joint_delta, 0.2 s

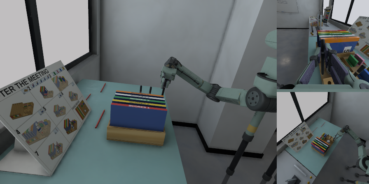R joints 86 66 -63 98 -41 85 -63, 657 -129 967, 21 95 -24, 98 -21 5, 10. Torso joints 581. Base. Camera 784 679 1269, 1 -91 -41, -99 -6 10

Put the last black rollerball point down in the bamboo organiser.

R483456513420542517472497 B500500500
